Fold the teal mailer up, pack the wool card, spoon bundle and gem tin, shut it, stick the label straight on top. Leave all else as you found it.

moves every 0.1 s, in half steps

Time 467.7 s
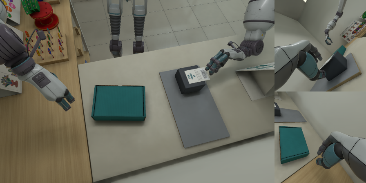C566 R437646305500600500571500430013t522541653i530575655m506575655e349571409 L602679359439557446560578515042t522473653i530411655m505410654e658597473

L468514496
L474508496
L484504496
hold
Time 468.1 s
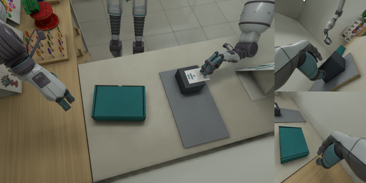C566 R437646305500600500571500430013t522541653i530575655m506575655e349571409 L597681358439557446560578515042t522473653i530411655m505410654e657600472

hold
L500500502t500498500i500502500m500502500
Lt500495500i500505500m500505500
hold
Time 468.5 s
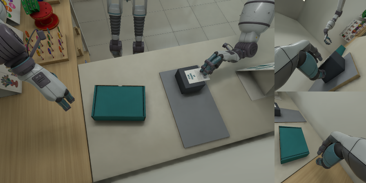C566 R437646305500600500571500430013t522541653i530575655m506575655e349571409 L597681358439557446560578515036t522470653i530414655m505413654e657600472

Lt499495500i500505500m500505500
Lt499495500i500505500m500505500
Lt500495500i500505500m500505500
Lt500495500i500505500m500505500
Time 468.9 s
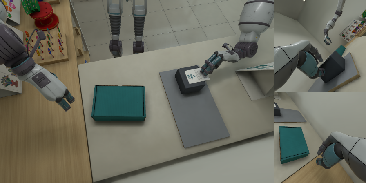C566 R437646305500600500571500430013t522541653i530575655m506575655e349571409 L597681358439558446560578515024t521465653i530420655m505419654e657600472

Lt500495500i500505500m500505500
Lt500495500i500505500m500505500
Lt500495500i500505500m500505500
Lt500495500i500505500m500505500
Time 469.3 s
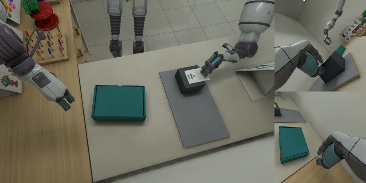C566 R437646305500600500571500430013t522541653i530575655m506575655e349571409 L597681358439557446560578515012t522459654i530426655m505425654e657600472

Lt500495500i500503500m500505500
Lt500495500i500500499m500505500
Lt500495500m500505500
Lt500500499m500505500
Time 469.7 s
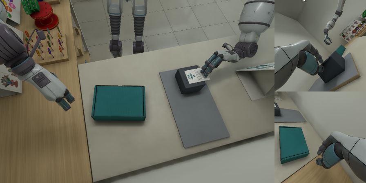C566 R437646305500600500571500430013t522541653i530575655m506575655e349571409 L597681358439557446560578515005t522454654i530425654m505431655e657600472

Lt500499499m501500500
Lt500495499i500503500m501501499
Lt500491498i500505499m500502498
Lt501489497i500506498m500504498
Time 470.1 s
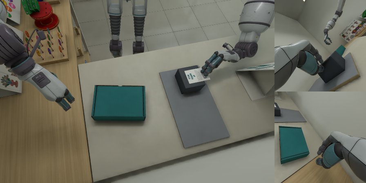C566 R437646305500600500571500430013t522541653i530575655m506575655e349571409 L597681358439557446560579515003t521452653i530426655m506430655e657600472

Lt501491497
Li499506498
Lt501495498m500505498
hold
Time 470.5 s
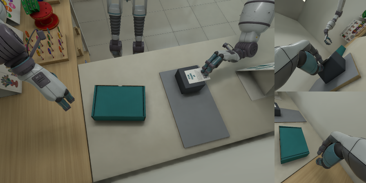C566 R437646305500600500571500430013t522541653i530575655m506575655e349571409 L597681358438557446560579515000t521450652i529427654m505431654e657600472

hold
hold
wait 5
L502490500
L504474500
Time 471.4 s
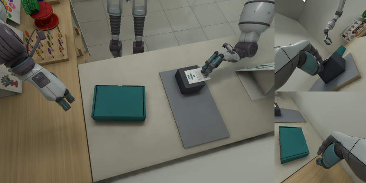C566 R437646305500600500571500430013t522541653i530575655m506575655e348571409 L597680358438557446560579515000t521450652i529428654m505432654e658599472

R500498500 L510456500
L516446504t500497500m501501500
L520440506t500499500i501501500
L522436506
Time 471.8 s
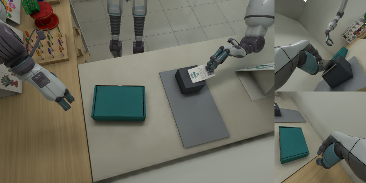C566 R437646305500600500571500430013t522541653i530575655m506575655e348571409 L599670359439558446560578515000t522449652i529430653m506433654e660589474

L522428504
L514424502
L486434494500492502500
L452452485498482502500
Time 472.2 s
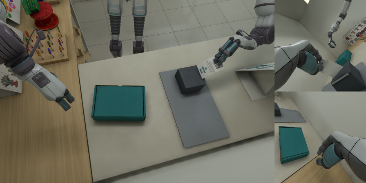C566 R437646305500600500571500430013t522541653i530575655m506575655e348571409 L601656359440558445560578516000t522449652i530430654m506433654e662575475

L420476475498474500500t499497499i500502499
L400492469500468500500m500502499
L390502465500464500500t500496499i499503499
L390502467500464500500t500495499
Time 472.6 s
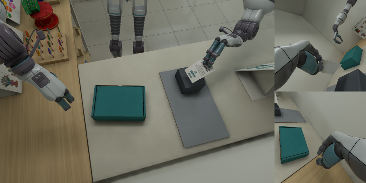C566 R437646305500600500571500430013t522541653i530575655m506575655e348571409 L584653352453557433555579528000t522449652i530430653m506433654e662575475

L396502471500466500500
L406502473500470500500
L414502475498472500500i500504499m500503499
L420502477498474500500
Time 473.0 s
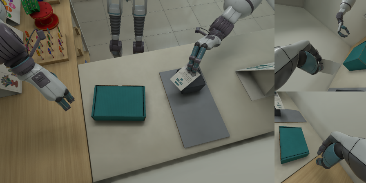C566 R437646305500600500571500430013t522541653i530575655m506575655e348571409 L565653345468557424548579539000t522448652i529430654m506433654e660592474

L424504479500476500500e468620500
L424502477500476500500t500495498
L418502475498474500500
L410498471498472500500
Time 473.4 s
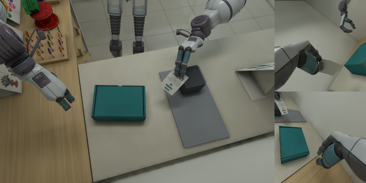C566 R437646305500600500571500430013t522541653i530575655m506575655e348571409 L551653339481557420540579546000t522449652i529430654m506433654e652614471

L398502471500470500500
L388504473500466500500
L382504478500466498500
L384502484502466498500
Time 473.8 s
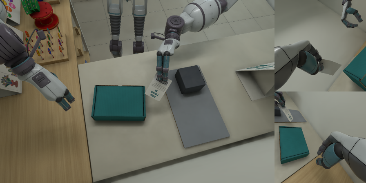C566 R437646305500600500571500430013t522541653i530575655m506575655e348571409 L530653333499557418529579554000t522449652i529430654m506434654e635640457

L388500487500466500500
L388502487500466500500
L386504486500466500500
L384502486500466498500
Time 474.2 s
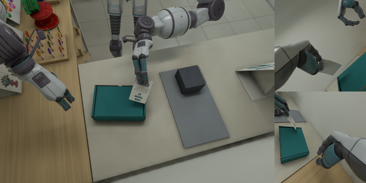C566 R437646305500600500571500430013t522541653i530575655m506575655e348571409 L510654330518557420515579560000t522449652i529430654m506434654e604663445

L382502486500466498500
L380500486500464500500
L394500489500470500500
L436498495498482500500
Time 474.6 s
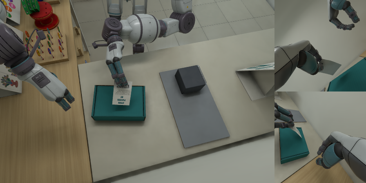C566 R437646305500600500571500430013t522541653i530575655m506575655e348571409 L488654327536557426501579562000t522449652i529430654m506434654e568675436

R500500500
hold
Lt500497499i500502499m500501499
hold
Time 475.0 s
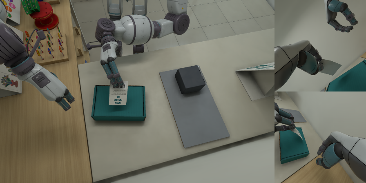C566 R438646305500600500571500430013t522541653i530575655m506575655e348571409 L486654327538557427499579561000t522449652i529430654m506434654e563675435

L496502500
L494502500
L494500500
hold
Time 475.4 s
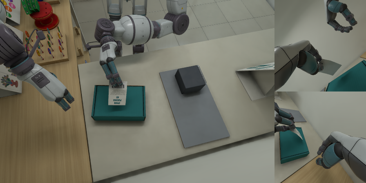C566 R437646305500600500571500430013t522541653i530575655m506575655e348571409 L485654327538557427500579561000t522449652i529430653m506433654e563675435

hold
hold
R530514500500486500500 L500520490502502492500
R562528501500472500500t500499500i500501500m500501500e532518466 L500540478500506484500
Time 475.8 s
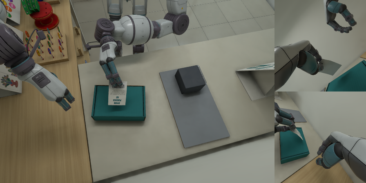C566 R439646305500600500573500432013t522541653i530575655m506575655e349572408 L485655326539556427501579561000t522449652i529430653m506433654e563675435

R582540501500466500500e545526455 L502552470500508480500
R582534499500466500500e547526457 L504548472500506484500
R580534503500464500500e551532457 L502540488500504490500t500496499i500503499
R578534505500464500500t500499500i500501500m500501500e553534457 L498534506498502496500t499497500m500502500
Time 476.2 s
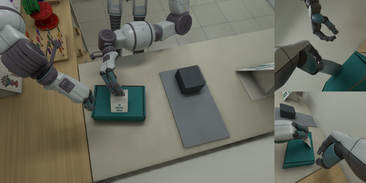C566 R456654305499600500588501452015t522540653i530576655m506576655e359577399 L485665321542552426513578561000t522449652i529430653m506433654e566674434

R578536505500464500500e557536459 L498528516i500502500
R578534501500466498500e561536459 L500526518496502500500
R580532501500466498500i500501500e563534461 L502526516t500497499i500503499
R580536501500466500500t500499500m500501500e567536461 L502532516496500500500
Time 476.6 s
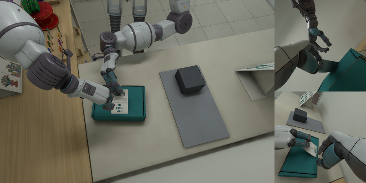C566 R471661306500600500597500475017t521539653i530576655m506577655e371584391 L485670325542550424514579559000t521449653i529430654m506433655e568674437

R580540503500464500500e573538461 L500532516496500502500t500496498i500504499m500503499
R572534501498468500500 L500526514494500502500
R546544509500480500500 L500530512494500500500
R518552514500492500500 L500532512
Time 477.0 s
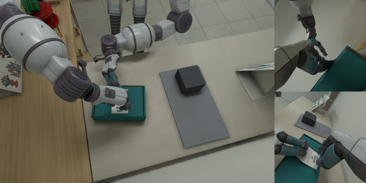C566 R485669307500600500600500497019t521539653i530577655m506577655e385592384 L485676328542547422513581556000t521450653i529431654m506434654e568676440

R500552514 L500520508498500500500
R498544510e500518504
R498536506
R500528500
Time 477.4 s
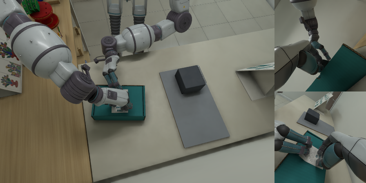C566 R485678310500600500600500497019t521538653i530577655m506577655e385596385 L485679329542546422513582556000t521450653i529431654m506434654e568676441

R500516498
Ri500501500
Rm500501500
Lt499493498
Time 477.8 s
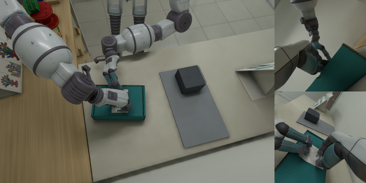C566 R486679310500600500600500497019t522538653i530577654m506577655e386597385 L485679329542546422513582556000t522450653i529431654m506434654e568676441

Ri500502500 Lt500494498m500501499
Rt499501499 L500496500498500500500t500498500i500501500m500501500
R500508500 L500492500t500501500i500499500m500500499
R500494500t498501500 L500490500498500500500m500499500
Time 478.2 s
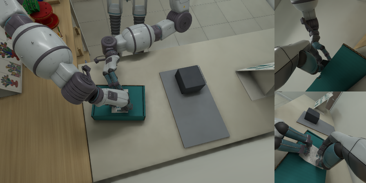C566 R486679310500600500600500497019t522538653i530577654m506577654e386597385 L485678329542546422513582555000t522450653i529431654m506434655e568676441

R498480504i500502501 L500488500498500500500t500501500i500499500
R500476520t500502500i500501501m500499500 L500488502t500502500i500498500m500498500
R500484536t501500500m500500499 L500490504496500500500t500504500i500497500m500496500e502494494
R502504532i500499500m500500499 L500492506t499509500i500493500m500491500
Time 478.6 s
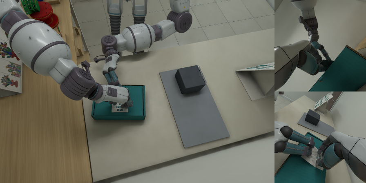C566 R485676313500600500600500497018t521540653i530578655m506577654e382595386 L485676329542545421513583554002t522452653i530429654m506432654e569676441

R500516514m500501500 L500494504t499514499i500490500m500489500
R500522502t500499500m500500501 L500496500t499515499i500491500m500490500
R500522498e504504498 Lt500512499
Lt500508500i500499500
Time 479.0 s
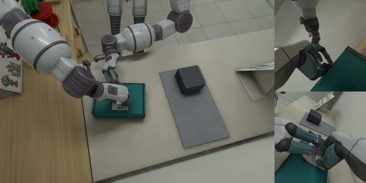C566 R486679315500600500600500497019t521539653i530577655m506578655e382596387 L485675329542544420514584553029t522468652i530418654m506420654e569676441

R498508500 Lt499503501i500501501
Lt499500501
Lt498498501
Lt499497500
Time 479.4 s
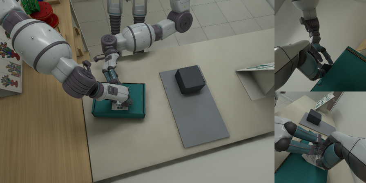C566 R486679315500600500600500497018t521539653i530577655m506577655e382596387 L485675330542544420513584553030t522470653i530419655m506419654e569676441

Lt499497500
Lt499497500
Ri500501500 Lt499497500
L502498498t498497500
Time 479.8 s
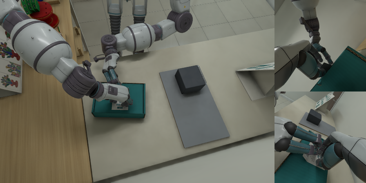C566 R486679315500600500600500497018t521539653i530577655m506577655e382596387 L485675330542544420513584553027t522467653i530419655m506419654e569676441

Rt500499501 Lt498497500
Lt498497500
Rm500500499 L502500500
hold
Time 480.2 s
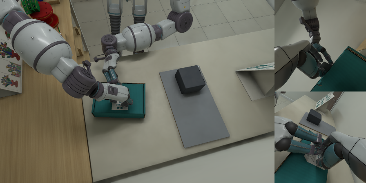C566 R485679315500600500600500497018t521540653i530578655m506577655e382596387 L485675329542544420513584553025t522465654i530419655m506419654e569676441

hold
Rt500498500 L502498518
Rt500497500m500500501 L502496536
L501494550t497498499
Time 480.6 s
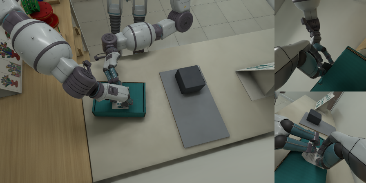C566 R486679315500600500600500497018t523539653i530578654m506577654e382596387 L486675333542544421513583553026t522466654i530419655m506419654e570677443

Rt498497500 L499486556e512506524
Rt497497500 L503470568t496496498e518506526
R498508500m500501500 L513452574t497496498e526504530
Rt496498501 L545450553t501500500e550494527
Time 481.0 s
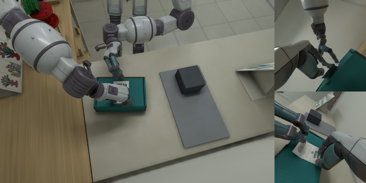C566 R486679315500600500600500497019t523538653i530578654m506577654e382596387 L486669346541544420513584553023t519463653i530419655m506419654e574678448

L580452519e576480517
L602454497e592470509
L604456495e594466511
Rt496497500 L602454495e592462511
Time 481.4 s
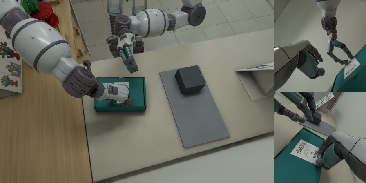C566 R486679315499600500600501497019t522539653i530578655m506578654e382596387 L504659349541544420513584553024t521464653i530419655m506419654e591672452

L600452495e592456513
L600452495e592450513
L594454497e586448515
Ri500499500 L562472499e556464511
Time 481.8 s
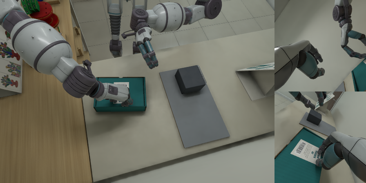C566 R486679315499600500600501497019t522538653i530578655m506578654e382596387 L525650349541544420514584553024t521464653i530419655m506419654e610662455

L524490498
Rt496498501
hold
hold
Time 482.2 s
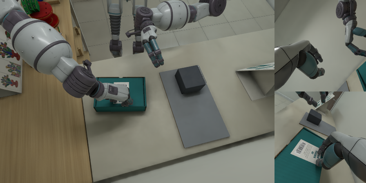C566 R485679315499600500600501497018t522539653i530577655m506578654e382595387 L528648349542544420514584553024t521464653i530419655m506419654e613661456

hold
L502502498
Rt496497500
L500504496
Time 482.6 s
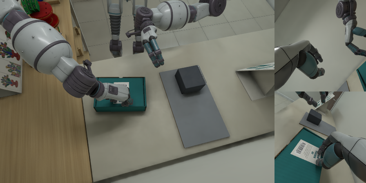C566 R486679315499600500600501497019t521539654i530577655m506578654e382595387 L528648349542544420513584553024t521464653i530419655m506419654e613661456

hold
hold
hold
R498492498
R498480502
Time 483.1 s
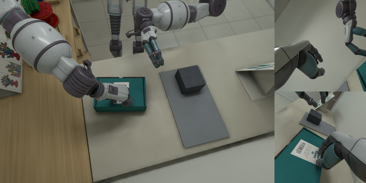C566 R485679315499600500600501497020t519538653i530577655m506578654e382595387 L528649349542544420513584553024t521464653i530419655m506419654e613661456

R502478520t500499500
R507490544500498500500t503501500
R509500560500496500500t503502500
R507500558e474492514 L500500502
